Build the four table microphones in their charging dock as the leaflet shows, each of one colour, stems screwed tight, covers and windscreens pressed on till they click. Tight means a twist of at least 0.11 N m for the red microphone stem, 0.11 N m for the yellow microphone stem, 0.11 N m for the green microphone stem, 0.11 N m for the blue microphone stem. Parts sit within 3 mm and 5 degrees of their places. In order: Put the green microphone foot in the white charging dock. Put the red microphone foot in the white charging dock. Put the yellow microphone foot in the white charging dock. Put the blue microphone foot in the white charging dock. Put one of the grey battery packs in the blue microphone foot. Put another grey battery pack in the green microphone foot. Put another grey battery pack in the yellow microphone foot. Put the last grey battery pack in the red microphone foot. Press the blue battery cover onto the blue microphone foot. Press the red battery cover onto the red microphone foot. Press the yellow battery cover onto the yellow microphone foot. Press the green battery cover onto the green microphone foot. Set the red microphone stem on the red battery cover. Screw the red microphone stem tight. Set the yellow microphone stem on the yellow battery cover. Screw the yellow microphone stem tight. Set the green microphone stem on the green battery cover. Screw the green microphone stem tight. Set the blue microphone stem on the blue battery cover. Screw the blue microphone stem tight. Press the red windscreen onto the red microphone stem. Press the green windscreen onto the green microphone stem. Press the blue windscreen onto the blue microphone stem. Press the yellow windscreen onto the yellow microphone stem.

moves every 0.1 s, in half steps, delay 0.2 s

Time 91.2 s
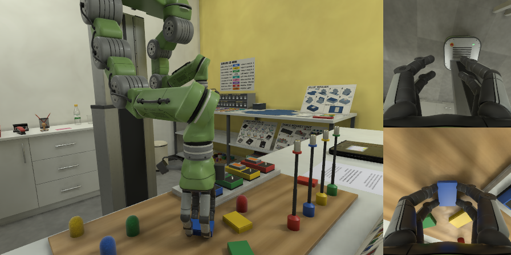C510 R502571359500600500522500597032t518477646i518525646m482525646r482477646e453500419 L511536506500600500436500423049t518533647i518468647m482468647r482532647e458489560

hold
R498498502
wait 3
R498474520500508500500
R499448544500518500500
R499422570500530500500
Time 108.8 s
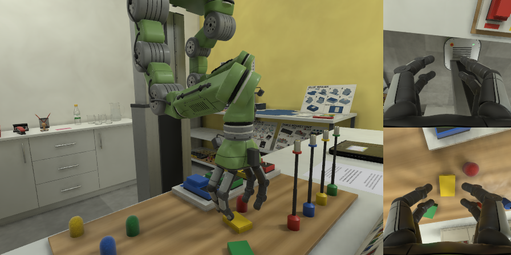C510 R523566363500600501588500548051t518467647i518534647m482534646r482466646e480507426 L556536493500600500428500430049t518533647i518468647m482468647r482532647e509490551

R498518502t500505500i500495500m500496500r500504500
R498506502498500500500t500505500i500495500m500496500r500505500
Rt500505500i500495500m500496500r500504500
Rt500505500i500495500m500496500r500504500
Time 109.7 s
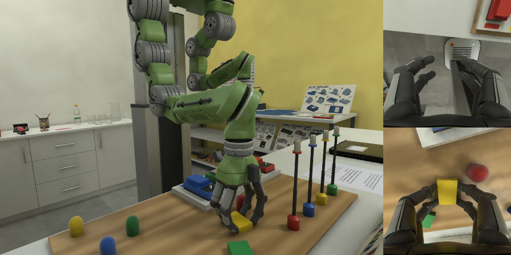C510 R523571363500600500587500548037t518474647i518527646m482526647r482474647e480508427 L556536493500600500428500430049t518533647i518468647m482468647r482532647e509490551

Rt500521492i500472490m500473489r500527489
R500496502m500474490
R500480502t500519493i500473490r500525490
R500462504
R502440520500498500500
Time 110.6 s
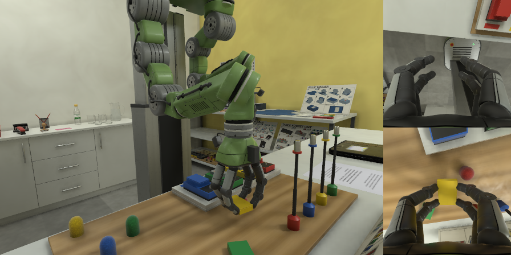C510 R525557370501600499586500550032t518477646i518525646m482525646r482476646e478507432 L556536493500600500428500430049t518533647i518468647m482468647r482532647e509490551

R523492618502490502500
R523500624502490500500
R523500624502490500500
R521502622502488500500
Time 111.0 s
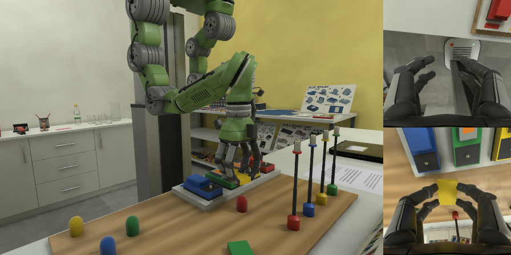C510 R529554390500600499583501556032t518477646i518525646m482525646r482476646e473509443 L556536493500600500428500430049t518533647i518468647m482468647r482532647e509490551

R521502620502488500500
R520502610504490500500
R517502594504492498500
R511512571502494498500
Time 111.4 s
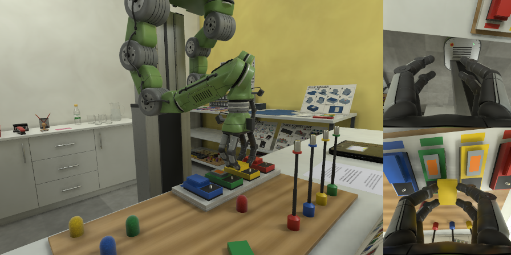C510 R534554414500600499578501562032t518477646i518525646m482525646r482476646e466509449 L556536493500600500428500430049t518533647i518468647m482468647r482532647e509490551

R506522549502496500500
R504518524
hold
hold
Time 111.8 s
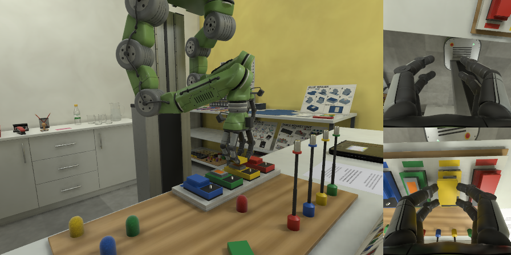C510 R536557427500600499576501565032t518477646i518525646m482525646r482476646e464510449 L556536493500600500428500430049t518533647i518468647m482468647r482532647e509490551

hold
R500502500
R500504498
R500506498
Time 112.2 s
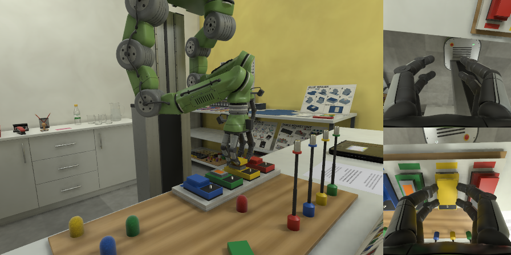C510 R536557428500600500576500565032t518477646i518525646m482525646r482476646e464510449 L556536493500600500428500430049t518533647i518468647m482468647r482532647e509490551

R498508500
R498508500
R500506500
R500510500
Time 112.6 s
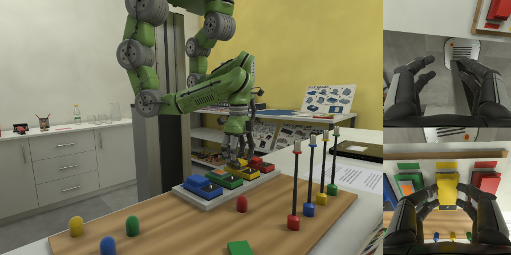C510 R536559427500600500576500565032t518477646i518525646m482525646r482476646e464511449 L556536493500600500428500430049t518533647i518468647m482468647r482532647e509490551

R500514500
R500514500
R500510500
hold
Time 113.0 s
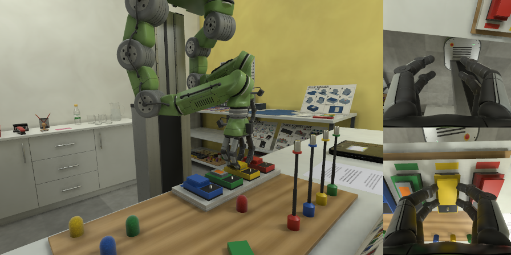C510 R536561427500600500576500565032t518477646i518525646m482524646r482476646e464511449 L556536493500600500428500430049t518533647i518468647m482468647r482532647e509490551

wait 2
Rt500510497i500485496m500487496r500513496
Rt500501500i500499500m500499500r500501500
R498502500t500499500i500501500m500501500r500499500
Rt500499500i500502500m500502500r500499500
R498500500t500498500i500502500m500502500r500499500
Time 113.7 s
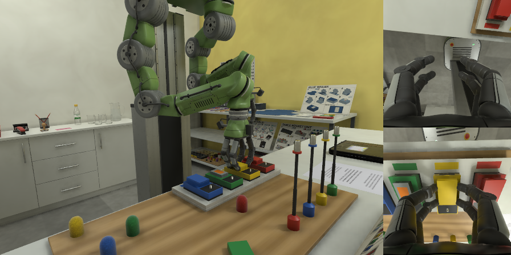C510 R536562427500600500576500565035t518475647i518527646m482526646r482475646e464511450 L556536493500600500428500430049t518533647i518468647m482468647r482532647e509490551

R500496500t500497500i500502500m500502500r500498500
R500482500t500491500i500509500m500508500r500491500
R498470498t500490500i500510500m500509500r500490500
R495466482500504500500t500492500i500507500r500491500
R493472461500508500500
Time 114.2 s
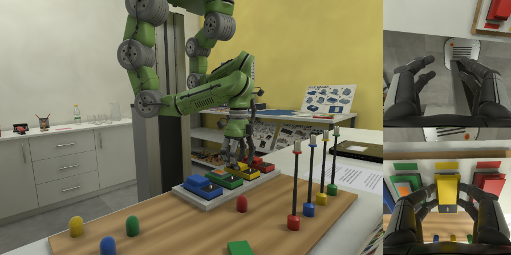C510 R536559427500600500576500565050t518467647i518534646m482533646r482468646e464511449 L556536493500600500428500430049t518533647i518468647m482468647r482532647e509490551

R487484435500512500500
R485494413500516500500
R482500394500520500500
R479500384498524500500
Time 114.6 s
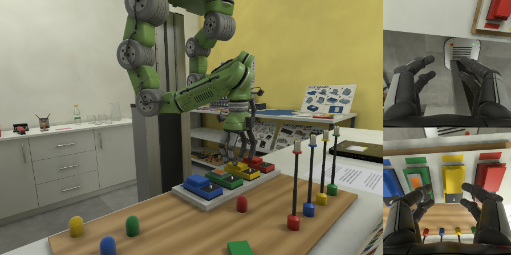C510 R534555418500600500580499560057t518464647i518536646m482536646r482464646e467510448 L556536493500600500428500430049t518533647i518468647m482468647r482532647e509490551

R477500380498524502500
R479498380498524502500
R479498378498524502500
R479500380498522500500
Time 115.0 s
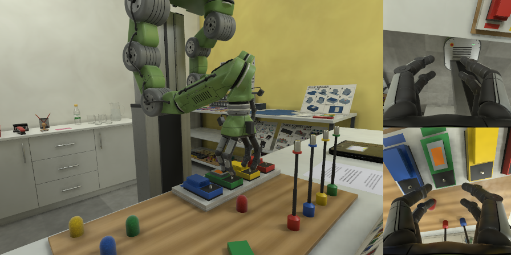C510 R529555391500600501590499544057t518464647i518536646m482536646r482463646e474509441 L556536493500600500428500430049t518533647i518468647m482468647r482532647e509490551

R477500378498522500500
R477498380498524500500
R477496378496524500500
R479500382496524502500
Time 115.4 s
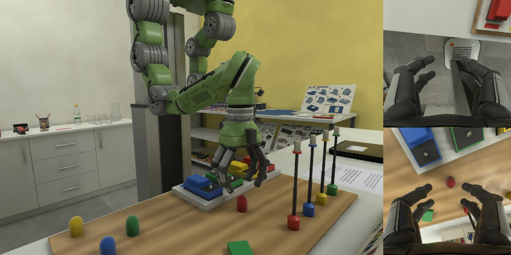C510 R525555369500600501595499531057t518464647i518536646m482536646r482463646e481506427 L556536493500600500428500430049t518533647i518468647m482468647r482532647e509490551

R482512394498520502500
R485522411498518500500
R487526435498514500500
R491524455496510500500
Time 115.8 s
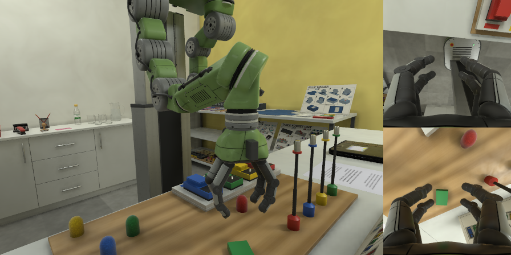C510 R520557344500600501599500515057t518464647i518536646m482536646r482463646e485501412 L556536492500600500428500430049t518533647i518468647m482468647r482532647e509490551

R496514480
hold
hold
R502498502
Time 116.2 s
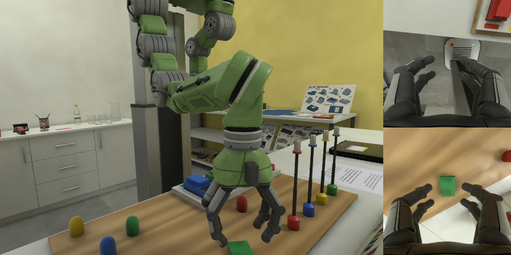C510 R519561338500600500599500510057t518464647i518536646m482536646r482463646e485499408 L556536492500600500428500430049t518533647i518468647m482468647r482532647e509490551

hold
R502514502t500505500i500495500m500495500r500505500
R502538504
R500550504t500505500
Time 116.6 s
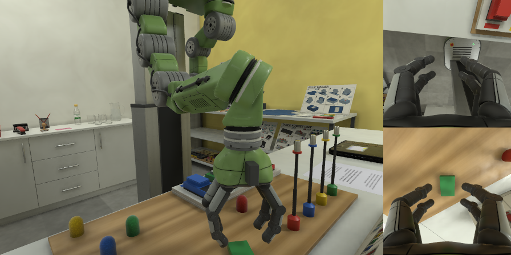C510 R520562338500600500599500511055t518464647i518536646m482536646r482464646e486499408 L556536493500600500428500430049t518533647i518468647m482468647r482532647e509490551

R500540502t500505500i500495500m500495500r500505500
R500524502t500505500i500496500m500495500r500505500
R500510502t500505500i500496500
R500502502t500505500i500496500m500496500r500504500
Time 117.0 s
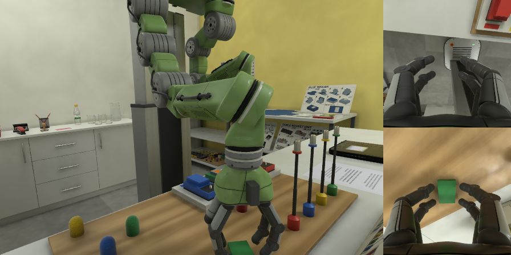C510 R520570338500600500599500511044t518470647i518531646m482531646r482469646e486500407 L556536492500600500428500430049t518533647i518468647m482468647r482532647e509490551

Rt500505500i500496500m500496500r500504500
Rt500505500i500496500m500496500r500504500
Rt500500499i500501500m500496500r500504500
R500500502t500504499i500496499m500496499r500504499
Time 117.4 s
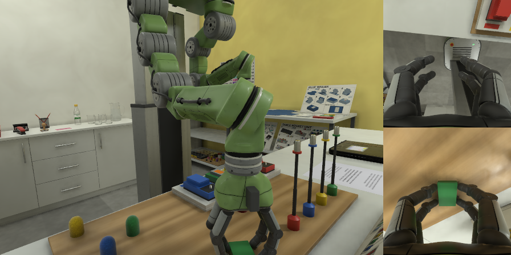C510 R520571339500600500599500511036t518475647i518527646m482526646r482474646e486500408 L556536493500600500428500430049t518533647i518468647m482468647r482532647e509490551

Rt500511496i500485496m500486496r500513496
Rt500518494i500475492m500477492r500523492
Rt500520493i500473490m500474490r500526490
Rt500519493
R499486512500498500500
R498464530500494500500
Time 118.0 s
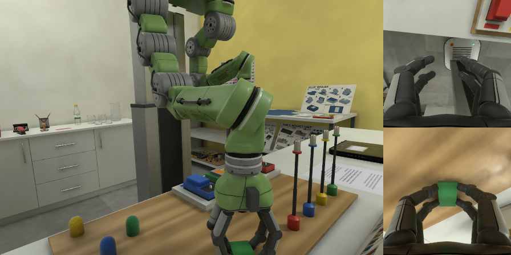C510 R520571339500600500599500511032t518477646i518525646m482524646r482476646e486500408 L556536492500600500428500430049t518533647i518468647m482468647r482532647e509490551

R498438554500486500500r500524491
R496414576500482500500
R497414596502478500500
R498432610502474500500
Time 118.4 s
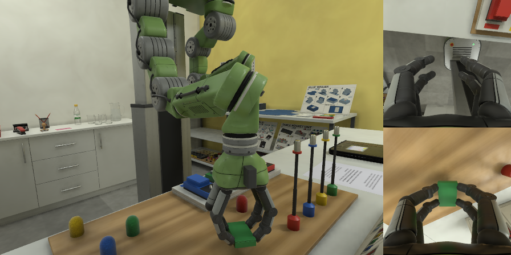C510 R520557350500600499598500520032t518477646i518525646m482524646r482476646e483503417 L556536493500600500428500430049t518533647i518468647m482468647r482532647e509490551

R497460618502472502500
R497482620502472502500
R497496620504472502500
R495502618504472500500
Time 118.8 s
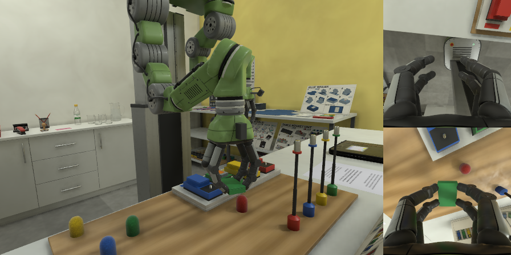C510 R519550371500600498593500537032t518477646i518525646m482524646r482476646e476507433 L556536493500600500428500430049t518533647i518468647m482468647r482532647e509490551

R495502620502470500500
R497502620502470500500
R498510612502474500500
R497526598502476500500
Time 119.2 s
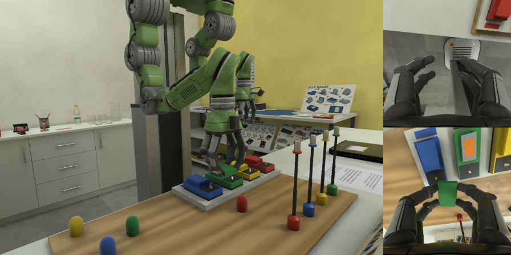C510 R519550398500600499582500557032t518477646i518525646m482524646r482476646e466508448 L556536493500600500428500430049t518533647i518468647m482468647r482532647e509490551

R496536580502480500500
R498536556502486500500
R499526534502492500500
hold
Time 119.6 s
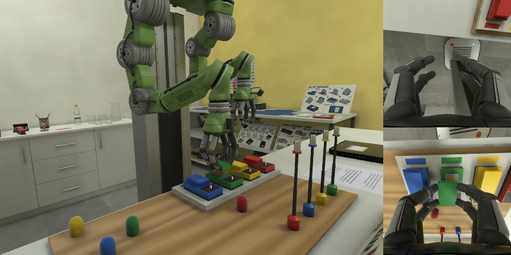C510 R519557413500600499575501566032t518477646i518525646m482524646r482476646e457509455 L556536493500600500428500430049t518533647i518468647m482468647r482532647e509490551

hold
hold
R500502500
R500506500502502500500
